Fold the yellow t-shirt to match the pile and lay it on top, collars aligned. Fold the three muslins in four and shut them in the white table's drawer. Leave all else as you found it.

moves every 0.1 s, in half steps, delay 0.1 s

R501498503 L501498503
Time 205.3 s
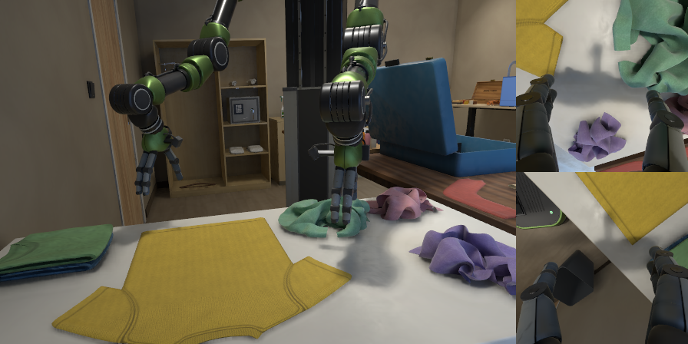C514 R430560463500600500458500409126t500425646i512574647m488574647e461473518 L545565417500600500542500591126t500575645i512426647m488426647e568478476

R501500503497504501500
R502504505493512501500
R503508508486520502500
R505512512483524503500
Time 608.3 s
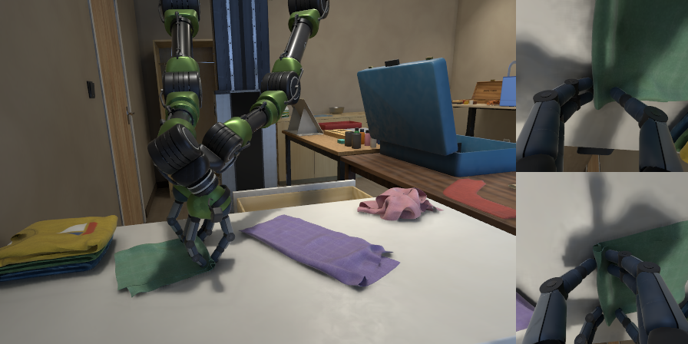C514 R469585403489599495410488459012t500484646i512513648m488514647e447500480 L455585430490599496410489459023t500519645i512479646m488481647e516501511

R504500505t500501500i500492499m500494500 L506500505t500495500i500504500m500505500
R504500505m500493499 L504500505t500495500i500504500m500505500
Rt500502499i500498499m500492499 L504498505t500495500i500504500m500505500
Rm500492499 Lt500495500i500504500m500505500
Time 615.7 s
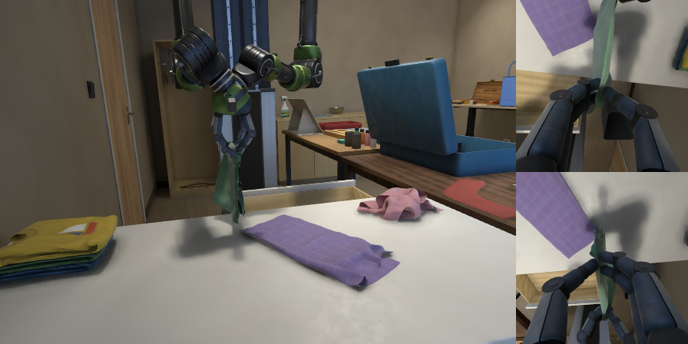C514 R483536440498600505402499481000t500488644i512505645m488504646e445486517 L478536471493599485404489475000t500509646i512493648m488492648e543490558

R536498583500510500500 L540498585499508493500
R532500586501508498500 L532500586
R528500586 L528500586500506496500
R525500587503498499500 L525500587
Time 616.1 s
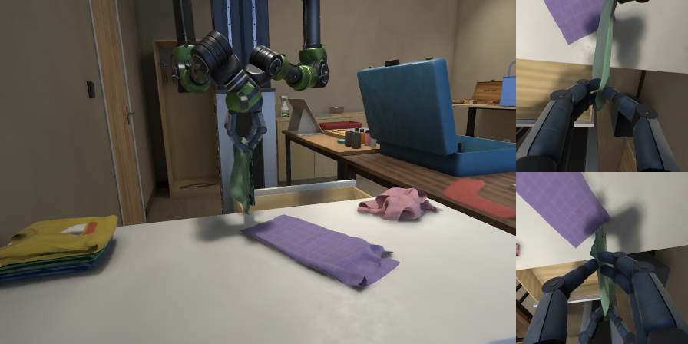C514 R490536455499600505401499486000t500488644i512505645m488504646e443489530 L486536486496599484402493480000t500509646i512493648m488492648e551489571

R523500588 L520500589502504496500
R522502590503494499500 L517502590
R517504590503494499500 L514504590504504497500
R514504588503494499500 L510504590
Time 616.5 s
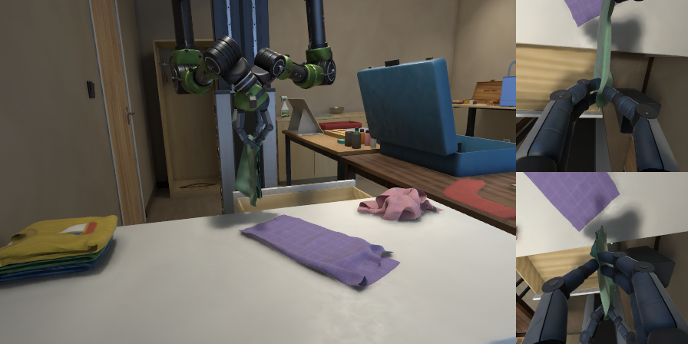C514 R494536470499600506401500485000t500488644i512505645m488504646e438490541 L490536501498599485402495482000t500509646i512493648m488492648e560487582

R508504585504494500500 L504504585501504498500
R505504583 L498506582501502498500
R501506577504496500500 L494508578504502497500
R497510572504496502500 L490510573504502497500
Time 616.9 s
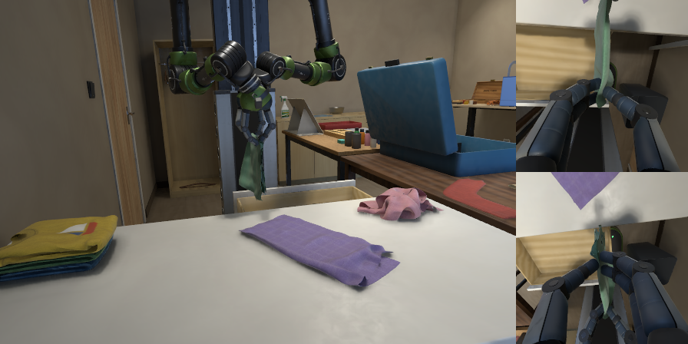C514 R496537486498600507402500481000t500488644i512505645m488504646e433489550 L491537517498599486401496484000t500509646i512493648m488492648e571483587

R494514569505498503500 L488512568504502497500
R491516565505498503500 L487516565505502496500i500522489
R491518563504498505500 L486518562505500496500
R491518556504498505500 L487518556504500497500
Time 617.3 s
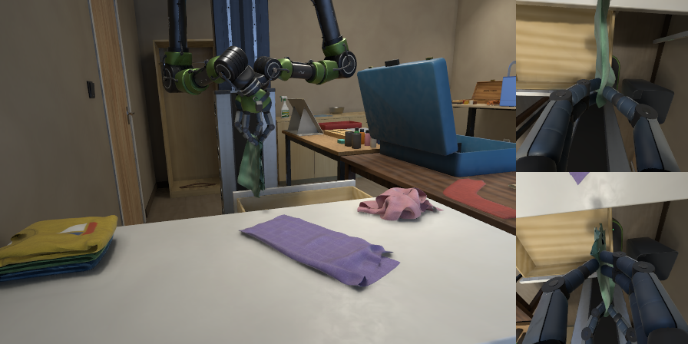C514 R495539498496599510402499480000t500488644i512505645m488504646e426488556 L489540529500599488401499485000t500509646i512493648m488492648e579481584

R493514539 L491512540503500499500
hold
hold
hold
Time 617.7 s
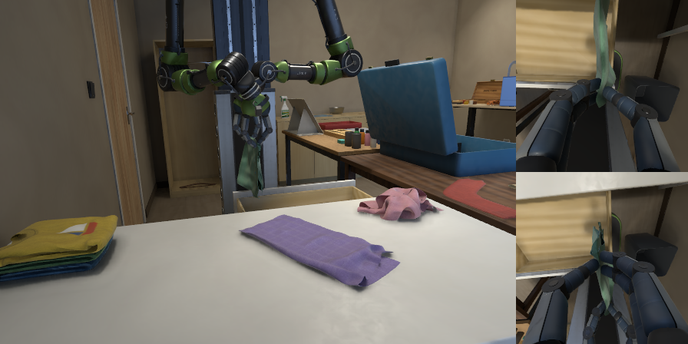C514 R494542506494599512402497479000t500488644i512505645m488504646e422487559 L487542537502599489401500485000t500509646i512493648m488492648e583481579

hold
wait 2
R498500499 L497502501
hold
hold
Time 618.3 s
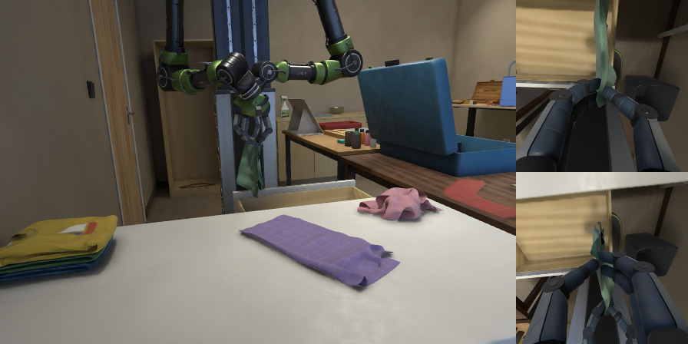C514 R494542506494599512402497479000t500488644i512505645m488504646e422487559 L487542537502599490401500485000t500509646i512493648m488492648e583481579

hold
hold
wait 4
R509500509499500497500 L509500509500502500500
R520500519499500493500 L518500518500506500500
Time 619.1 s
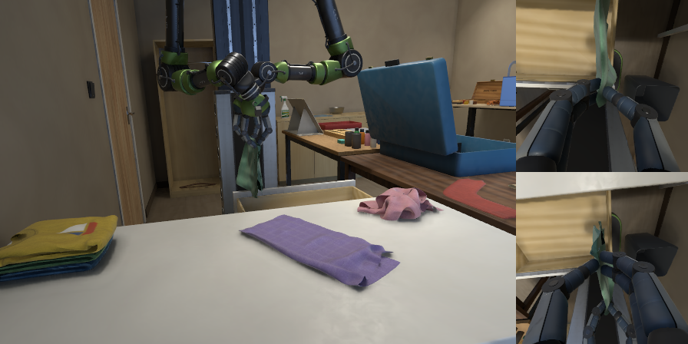C514 R494542506494599512402497479000t500488644i512505645m488504646e422487559 L487542537502599490401500485000t500509646i512492648m488492648e583481579

R527500527497500492500 L528500525498508499500
R527500527497502492500 L528498525498508499500
R518500518 L520500517
R509500509
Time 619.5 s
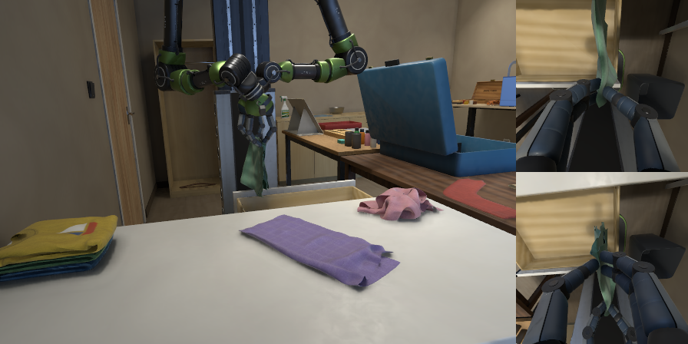C514 R499542510499599510402501479000t500488644i512505645m488504646e419486559 L492542541502599489401500489000t500509646i512493648m488492648e588479580

R501500503501500498500
hold
hold
hold
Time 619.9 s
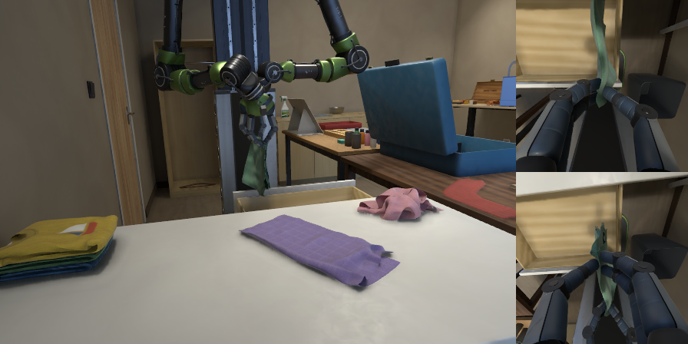C514 R499542511500599511402502479000t500488644i512505645m488504646e419486559 L492542541502599489401500489000t500509646i512493648m488492648e589478580

hold
hold
R500502500 L499502502
R500512500e500514500 L499512502e501514498
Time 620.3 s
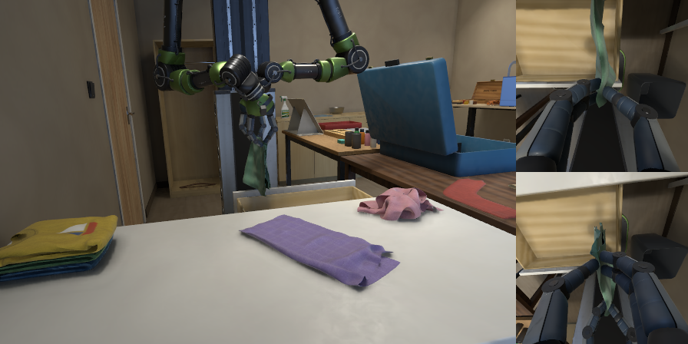C514 R499542511500599511402502479000t500488644i512505645m488504646e419486559 L493542541502599489401500489000t500509646i512493648m488492648e589478580

R500528500e500530500 L499528502e501530498
R499544502e500544500 L500544500e500546500
R499556502e500550500 L500556500e498550499
R500562500e500550500 L500562500e498552499
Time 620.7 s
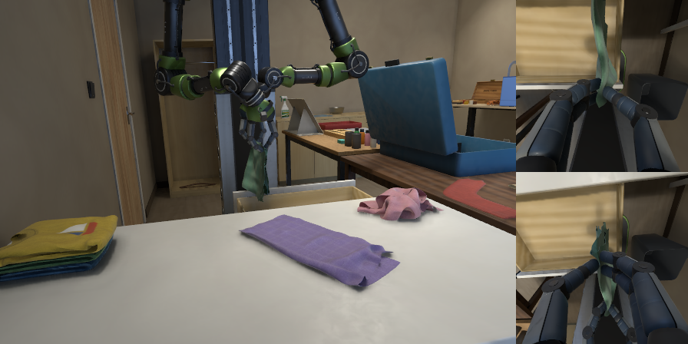C514 R499548511500599511402502479000t500488644i512505645m488504646e419490559 L493548541502599489401501489000t500509646i512493648m488492648e589482580

R500558500e500550500 L497556501e499552497
R500552500e500550500 L499550502e499550497
R499548502e500550500 L499548502e501550498
R499550502e500550500 L499552502e500550500
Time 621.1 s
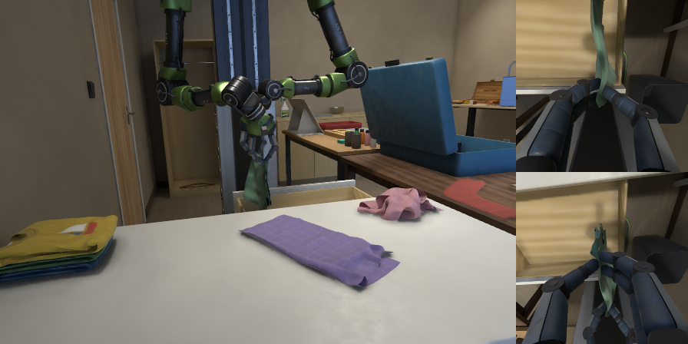C514 R499559511500599511402502479000t500488644i512505645m488504646e419499559 L492558541502599489401500489000t500509646i512492648m488492648e589491580

R499550502e500550500 L500552500e500550500
R498548499e500550500 L500548500e500550500
R498548499e500550500 L500548500e500550500
R500548500e500550500 L499548502e501550498
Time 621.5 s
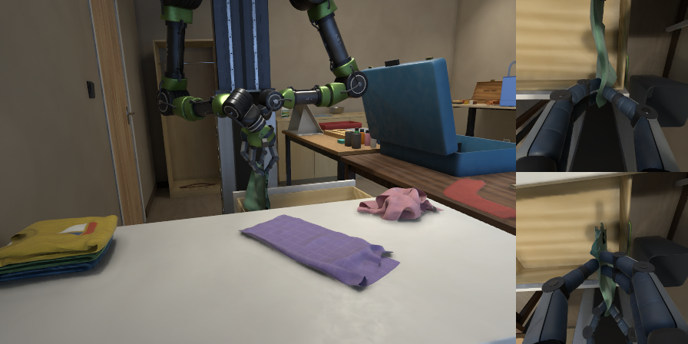C514 R499568511500599511402502479000t500488644i512505645m488504646e419508559 L492568541502599489401500489000t500509646i512493648m488492648e589500580

R499548502e500550500 L499548502e501550498
R499540502e500550500 L499540502e501550498
R499528502e500542500 L500528500e500542500
R500514500
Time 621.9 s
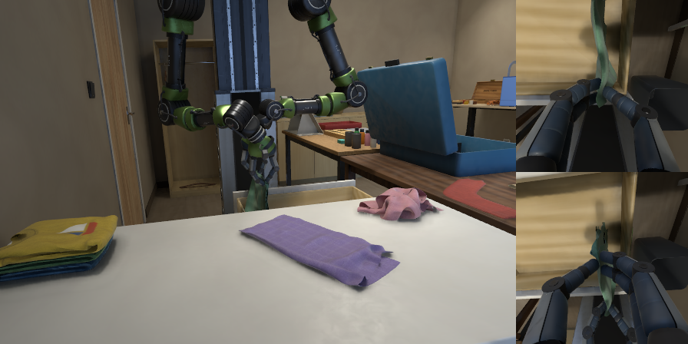C514 R499576511500599511402502479000t500488644i512505645m488504646e419517559 L492576541502599489401501489000t500509646i512493648m488492648e589509580

hold
hold
L499502502
hold
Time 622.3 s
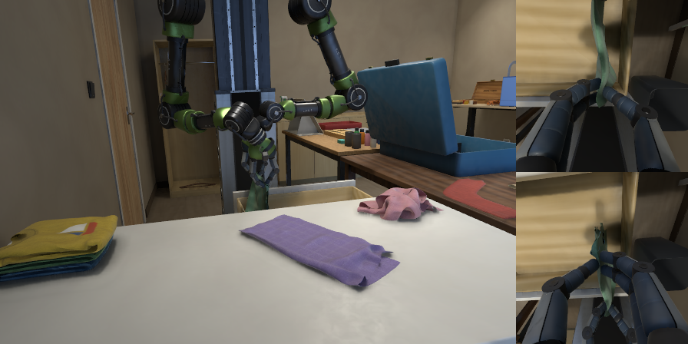C514 R499577511500599511402502479000t500488644i512505645m488504646e419520559 L493577541502599489401500489000t500509646i512493648m488492648e589512580

hold
hold
hold
hold
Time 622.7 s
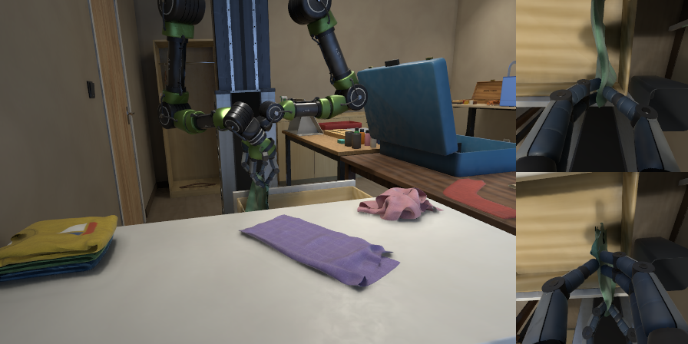C514 R499577511500599511402502479000t500488644i512505645m488504646e419520559 L492577541502599489401501489000t500509646i512493648m488492648e589512580

hold
hold
hold
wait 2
R496500498 L496500498 B500501502
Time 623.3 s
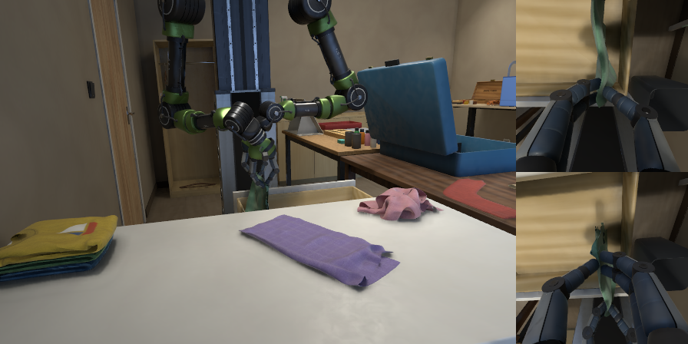C514 R499577511500599511402502479000t500488644i512505645m488504646e419520559 L492577541502599489401500489000t500509646i512493648m488492648e589512580

R491500495500502500500 L493500496500502500500 B499502505
R488500494500504500500 L489500495500504500500 B497503507
R482498491500504500500 L488500492500504500500 B496503510
R479498489500506500500 L487500491500506500500 B496504512
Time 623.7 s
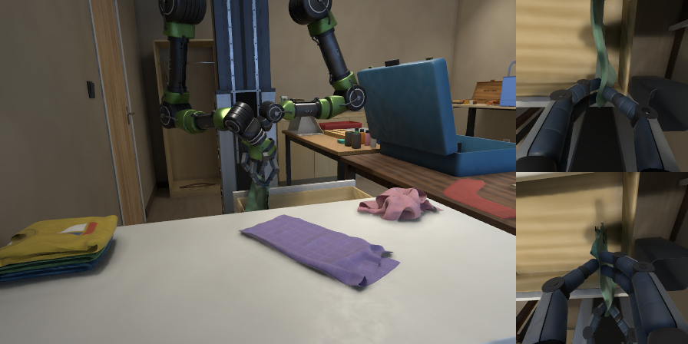C514 R500577511500599511402502479000t500488644i512505645m488504646e419520560 L492577541502599489401500489000t500509646i512493648m488492648e588513582

R473498486500508500500 L481500488500506500500 B496506515
R470500485500508500500 L478500486500508500500 B495507517
R467500481500508500500 L477500484500510500500 B494507519
R465500480500510500500 L475500483500510500500 B494507520
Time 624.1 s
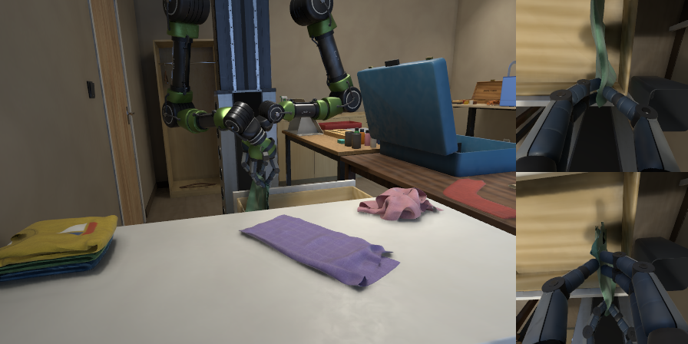C514 R500577511500599511402502479000t500488644i512505645m488504646e422520562 L493577541502599489401501488000t500509646i512493648m488492648e586515588

R462500478497510501500 L472498481500510500500 B494508521
R459500479499510502500 L470498480500510500500 B493508522
R458500476499510502500 L470500480500512500500 B492508523
R457500478500512500500 L470500480500512500500 B493509523
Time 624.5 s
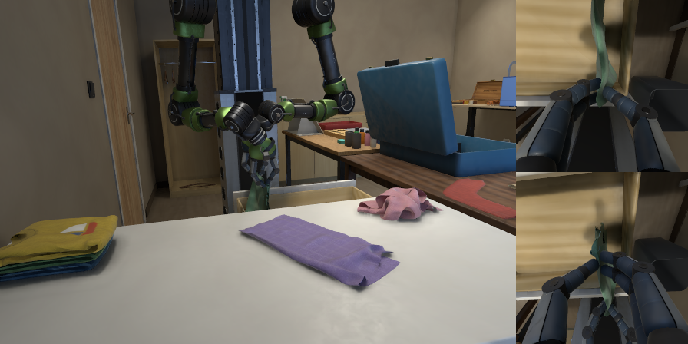C514 R500577511500599511402502478000t500488644i512505645m488504646e426519566 L493577541502599489401501488000t500509646i512493648m488492648e581517596

R457500478500512500500 L470500480500512500500 B493509523
R460500477500512500500 L471498478500510500500 B493508523
R463500476499510502500 L472498479500510500500 B493508522
R462500478499510502500 L473500482500510500500 B494508520
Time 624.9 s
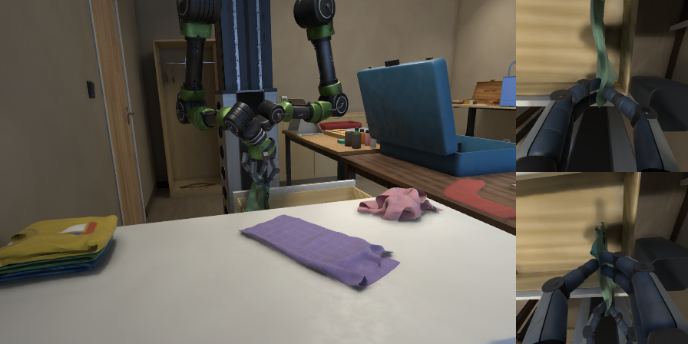C514 R500577511500599511402502479000t500488644i512505645m488504646e432518571 L493577541502599489401501489000t500509646i512493648m488492648e576520603

R465500480499508502500 L475500483500510500500 B494507519
R469500482500508500500 L479500485500508500500 B495506517
R472498484500508500500 L479498485499508502500 B495506515
R476498485 L481500488 B496505513
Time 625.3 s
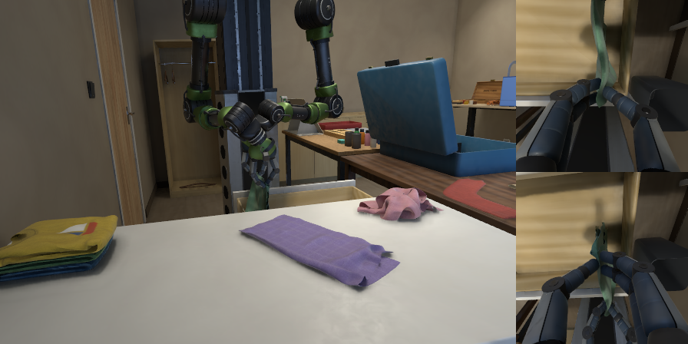C514 R500577511500599511402502479000t500488644i512505645m488504646e438517575 L493577541502599489401501489000t500509646i512493648m488492648e572521607

R480500490500506500500 L485500490500506500500 B497504511
R486500493 L489500495 B498502508
R490500493 L494500495 B499502505
hold
